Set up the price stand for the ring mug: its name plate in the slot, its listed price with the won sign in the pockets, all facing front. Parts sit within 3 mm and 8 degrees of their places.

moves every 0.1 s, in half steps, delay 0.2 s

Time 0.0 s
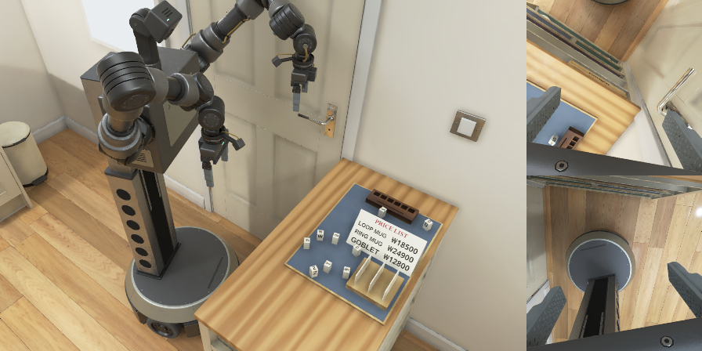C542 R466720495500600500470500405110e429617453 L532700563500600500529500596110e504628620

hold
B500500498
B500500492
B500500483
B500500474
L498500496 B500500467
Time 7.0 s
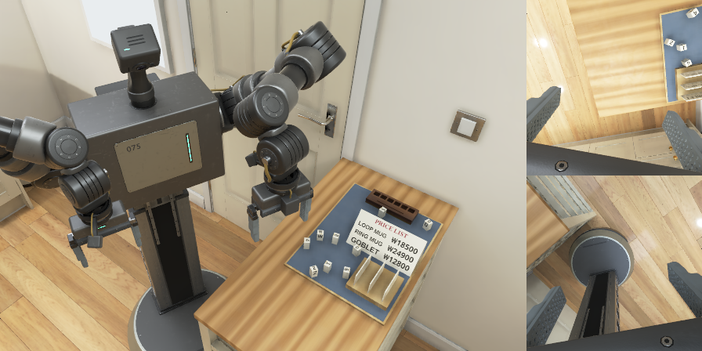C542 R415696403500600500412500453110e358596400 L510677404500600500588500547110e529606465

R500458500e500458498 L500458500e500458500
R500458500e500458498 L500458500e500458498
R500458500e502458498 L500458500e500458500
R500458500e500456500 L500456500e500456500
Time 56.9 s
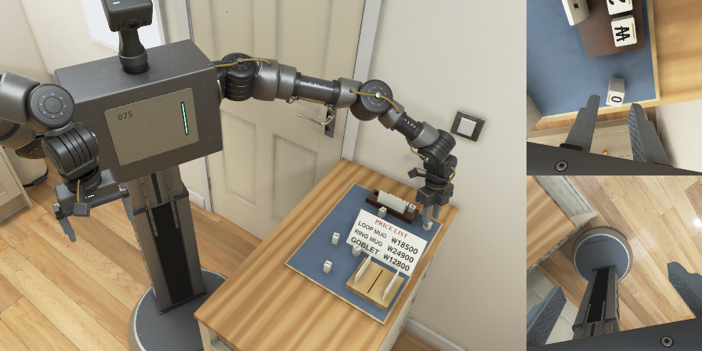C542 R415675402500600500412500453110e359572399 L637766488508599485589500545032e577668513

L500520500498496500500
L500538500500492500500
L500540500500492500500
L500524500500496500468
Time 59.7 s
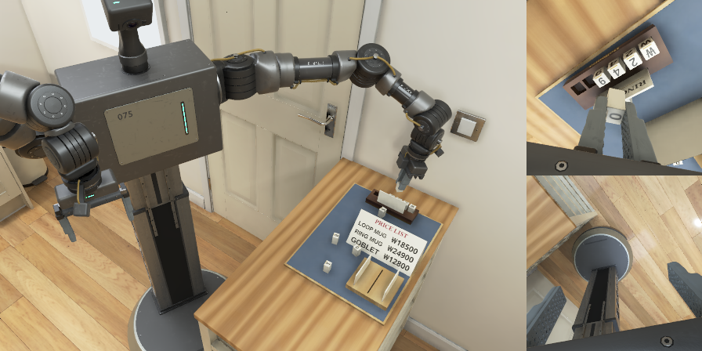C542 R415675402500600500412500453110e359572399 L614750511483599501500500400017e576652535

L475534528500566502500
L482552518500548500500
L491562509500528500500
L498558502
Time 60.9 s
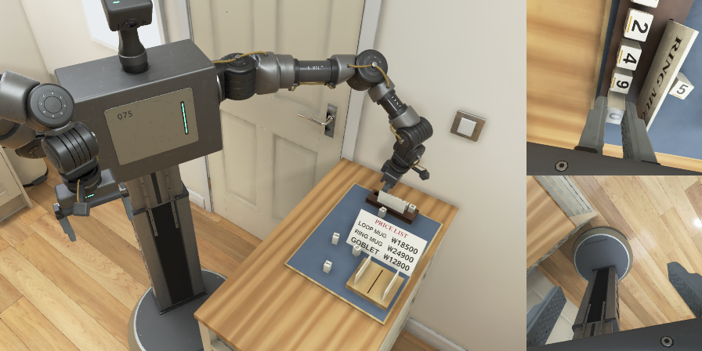C542 R415675403500600500412500453110e359572399 L607766520486598511438500422017e576657536

L500502500
L500506500
L500510500
L500514500
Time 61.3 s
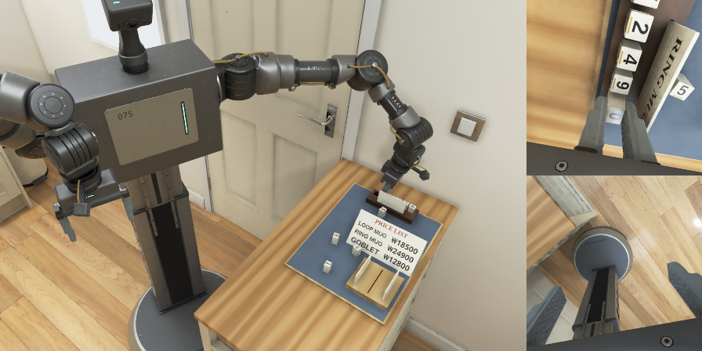C542 R415675402500600500412500453110e359572399 L607766520486598511438500422017e576657536

L500518500
L500516500
L498508500
L498502500
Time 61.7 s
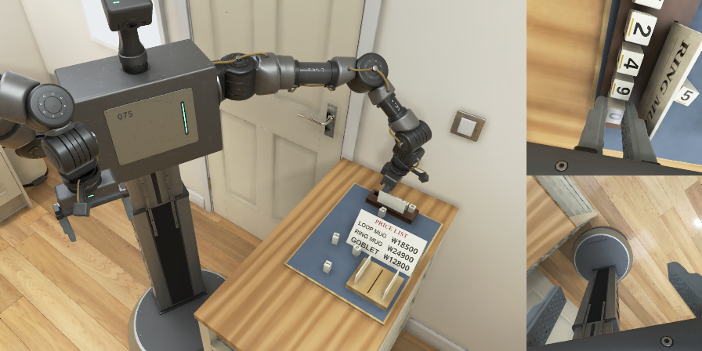C542 R415675402500600500412500453110e359572399 L607769520486598511438500422017e576659534

hold
L500500500500502500500
hold
hold
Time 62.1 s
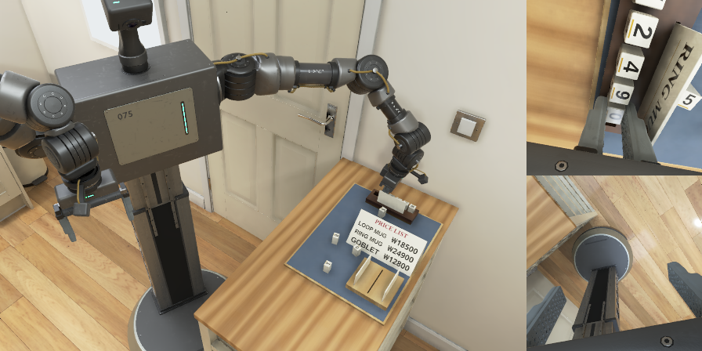C542 R415675402500600500412500453110e359572399 L607770519486598511438500421017e576659533

L500500500500500500510
L500500500500500500506
hold
hold
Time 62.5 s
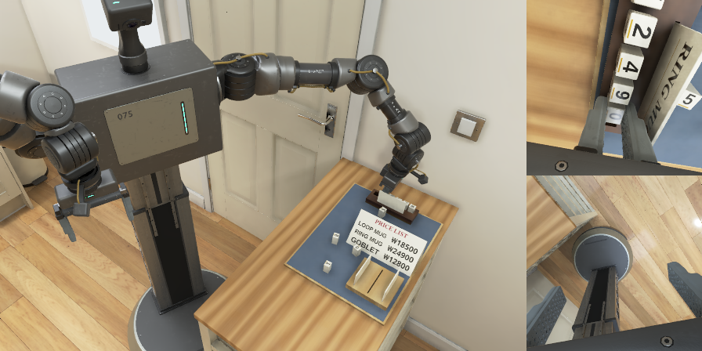C542 R415675402500600500412500453110e359572399 L607770519486598511437500422018e576659533

L500498500
L500488500
L500474500
L498446500
L498422498
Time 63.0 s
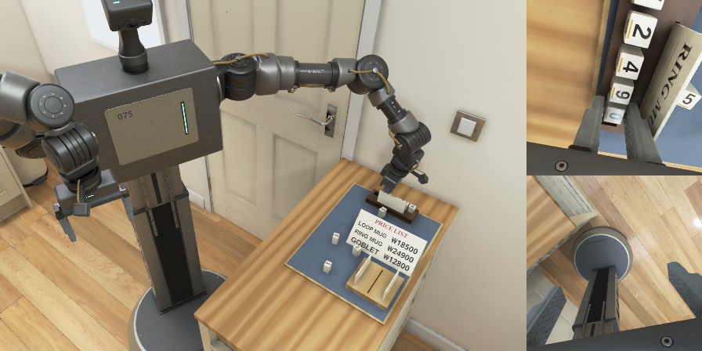C542 R415675402500600500412500453110e359572399 L607770519486598511437500422023e576659534

L496416498
L493428491500500500509
L483456470498504498500
L473482447498506496500
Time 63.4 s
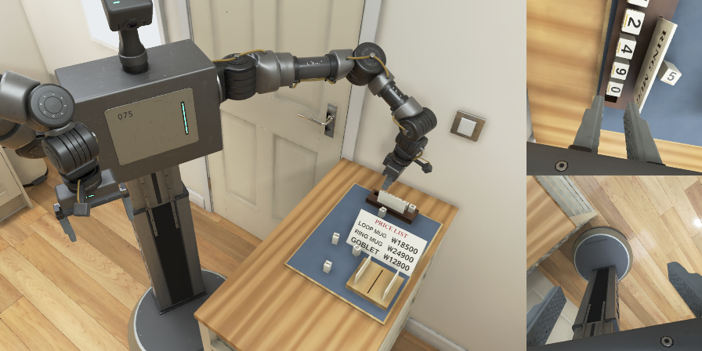C542 R415675402500600500412500453110e359572399 L607756519486598511437500422023e575654541

L461496424496508496500
L450500411496510496500
L445500403494512495500
L443500400493514493500
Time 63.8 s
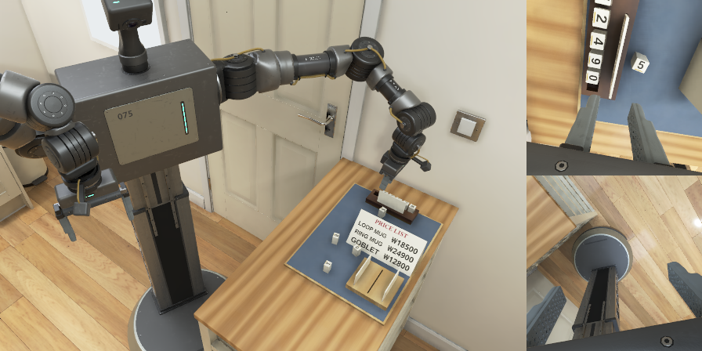C542 R415675403500600500412500453110e359572399 L601750510489599510435500424032e574652543

L445500401493512493500
L445500403492512495500
L447502403494512495500
L447506403494512495500
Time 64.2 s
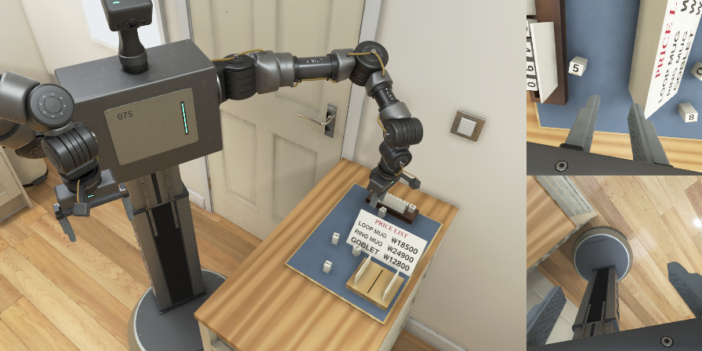C542 R415675402500600500412500453110e359572399 L590750489495600506428501431032e576652535

L448524409494510495500
L455544422494508495500
L469562447494506497500
L483568470496504500500
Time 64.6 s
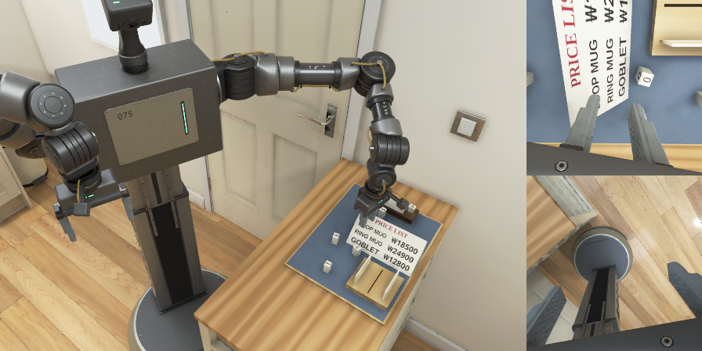C542 R415675402500600500412500453110e359572399 L579752470499600503423501437032e578653521

L495552491
L500530498
hold
L498502500
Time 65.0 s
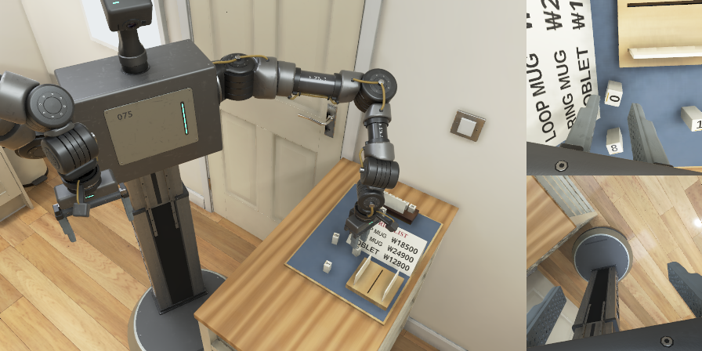C542 R415675402500600500412500453110e359572399 L574765462500600501421500439032e578660511

hold
hold
hold
L502520502500502500500e499504490
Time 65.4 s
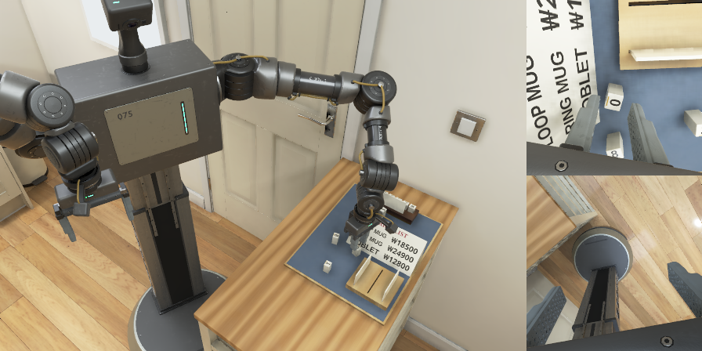C542 R415675402500600500412500453110e359572399 L574766462500600500421500439032e578661511

L502538502
L500538500
L500524500
L500510498
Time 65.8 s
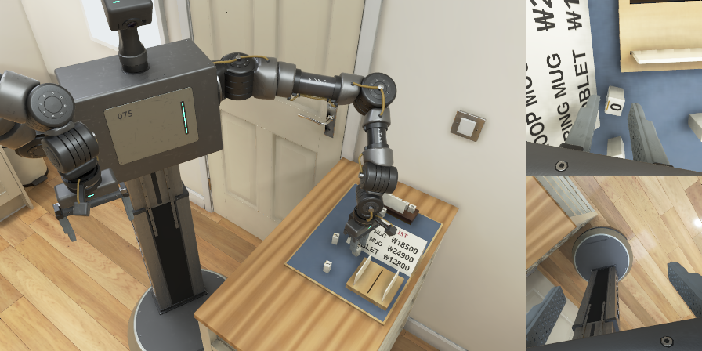C542 R415675403500600500412500453110e359572399 L574770462500600500420500440032e577662509

hold
hold
L500498502500500500468
L500500500
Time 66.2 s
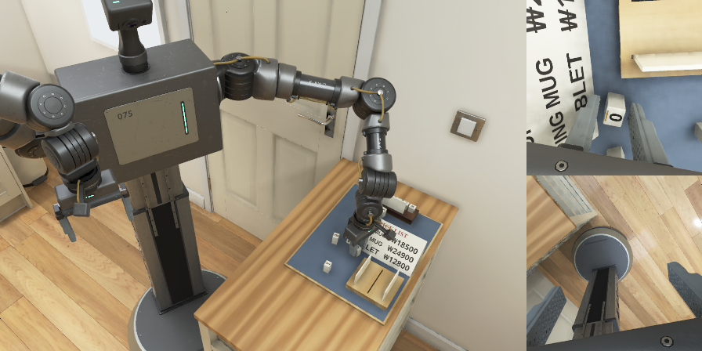C542 R415675402500600500412500453110e359572399 L574773462500600500420500440032e577664508

hold
hold
hold
hold
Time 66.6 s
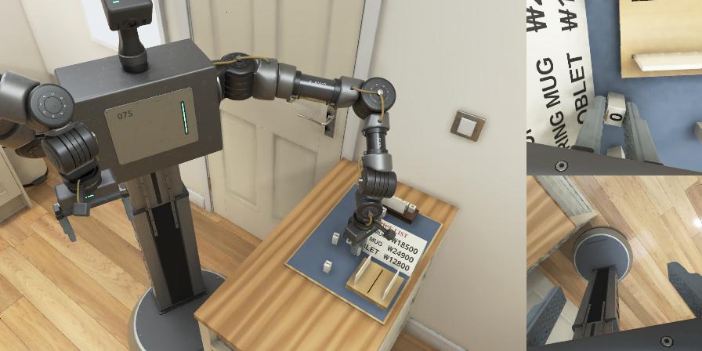C542 R415675402500600500412500453110e359572399 L574773462500600500420500440018e577664508

L500498500
L500490500
L500478500
L500452502
L501428506
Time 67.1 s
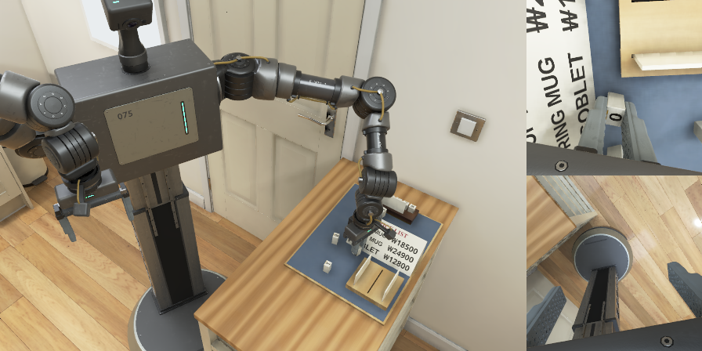C542 R415675402500600500412500453110e359572399 L574772462500600500420500440017e577663508

L508414521500498500500
L517412540500494500500
L528418565500492500500
L537434584502490500500
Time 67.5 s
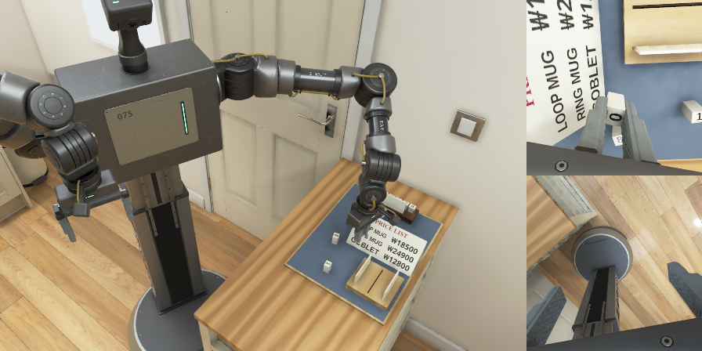C542 R415675402500600500412500453110e359572399 L576757464500600500421500439017e578657514

L540460594502490500500
L540484594502490500500
L542496596500488500500
L544498594500488500500
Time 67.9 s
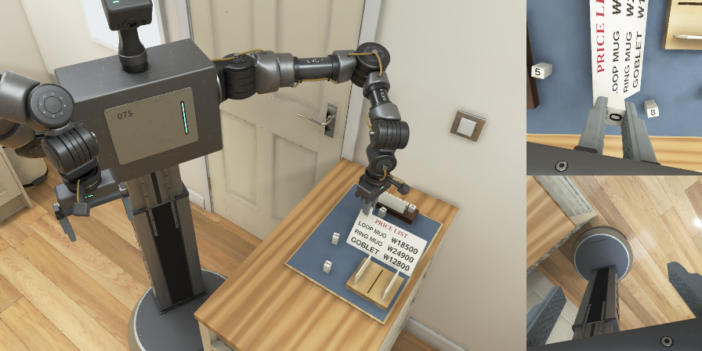C542 R415675403500600500412500453110e359572399 L583746481500600500425500434017e577651533

L544500594500488500500
L542500594500490500500
L542500596500490500500
L540504594502490500500e473506552
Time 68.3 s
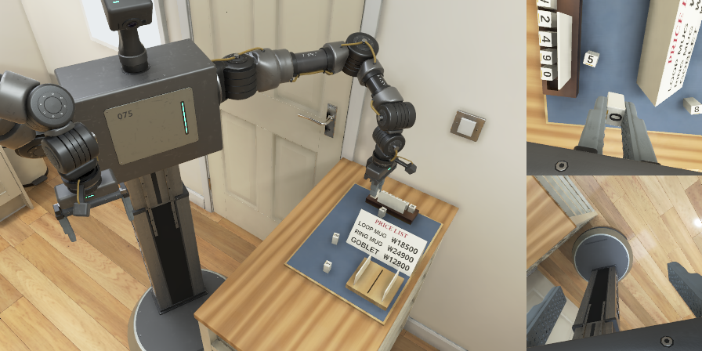C542 R415675402500600500412500453110e359572399 L592745501500600500431500428017e572652550

L537516582502490498500e477508536
L530532567500492498500e484508525
L520552542500494500500
L510572523
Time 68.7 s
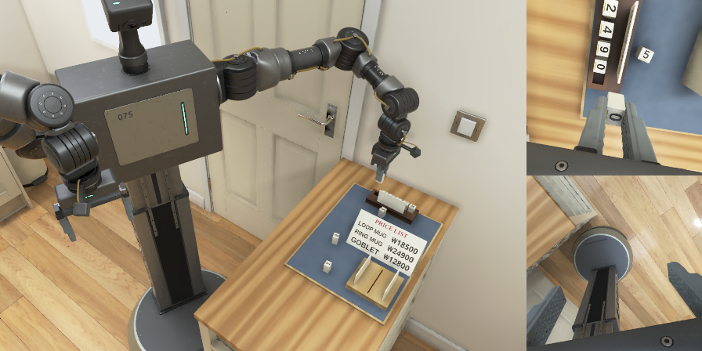C542 R415675403500600500412500453110e359572399 L600748519500600500436500423017e566653561

L503576508
L500566502
L498544498
L498522500
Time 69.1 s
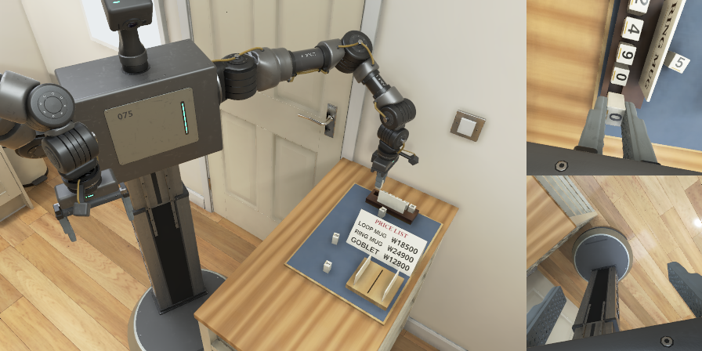C542 R415675402500600500412500453110e359572399 L602762523499600501437500422017e568653558

L498508500
hold
hold
hold
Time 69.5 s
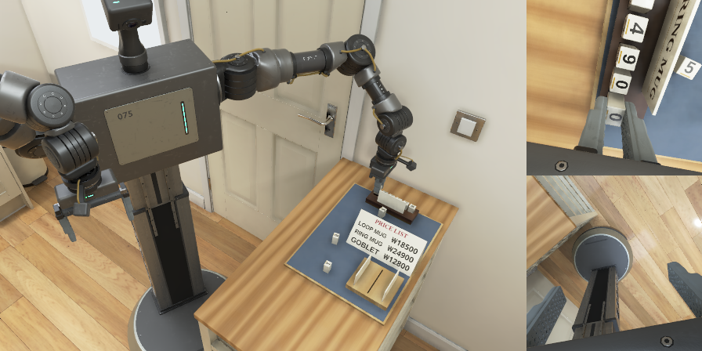C542 R415675403500600500412500453110e359572399 L602767523500600500438500422017e570654554

hold
L500500500
L500504500
L500508500
L500512498
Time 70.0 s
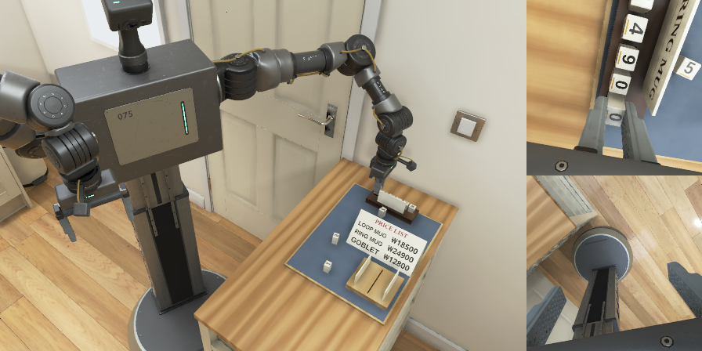C542 R415675402500600500412500453110e359572399 L602767523500600500438500422017e570654554

L502518498
L500520500
hold
hold
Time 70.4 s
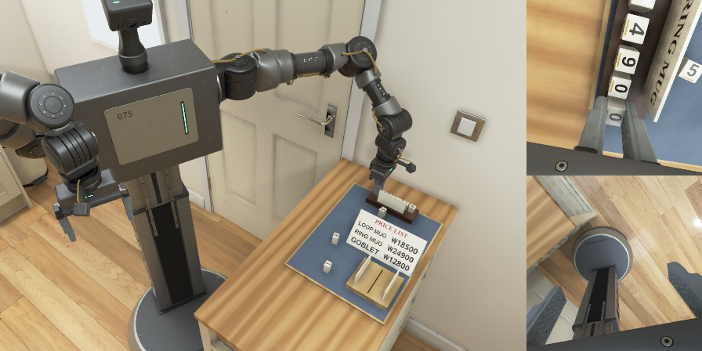C542 R415675402500600500412500453110e359572399 L602769523499600500438500422017e571655552

L500500502
hold
L500500500
L500500500500500500510
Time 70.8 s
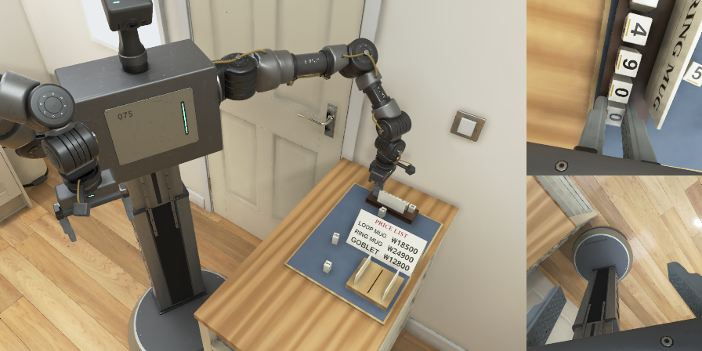C542 R415675402500600500412500453110e359572399 L602771523500600500438500422017e571655551

L500500500500500500506
hold
hold
hold
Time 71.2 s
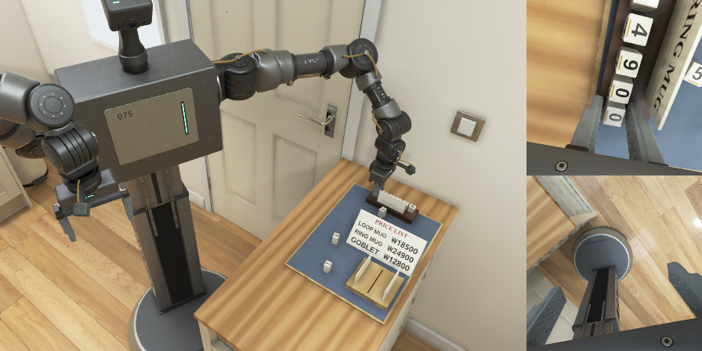C542 R415675402500600500412500453110e359572399 L602771523500600500437500422027e571655551

hold
L500496500
L500490500
L500476500
L498456498
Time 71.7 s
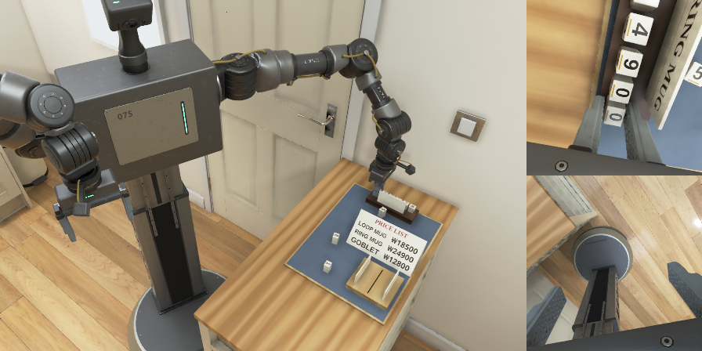C542 R415675402500600500412500453110e359572399 L602771523500600500437500422023e571655551

L500436498
L500426500
L502426498500500500540
L507432491500500500540
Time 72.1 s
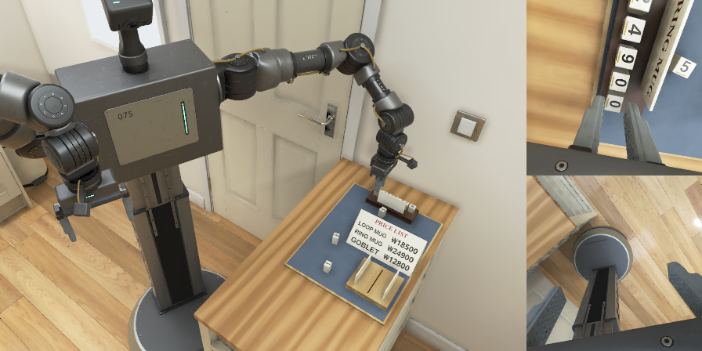C542 R415675402500600500412500453110e359572399 L602762523500600500438500422023e569654556

L514448483500500500540
L516470479500500500539
L514486483
hold
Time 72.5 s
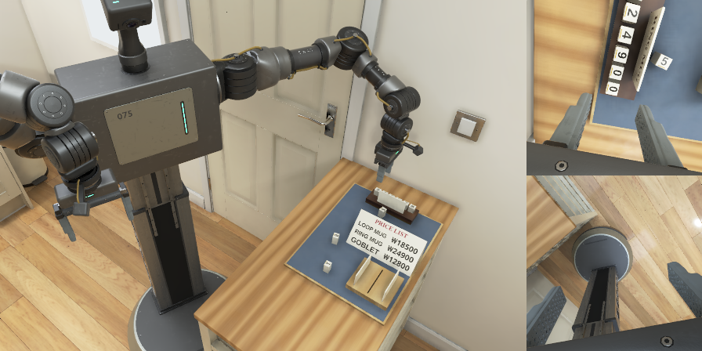C542 R415675403500600500412500453110e359572399 L603749522500600500438500422056e566652561

hold
hold
hold
hold
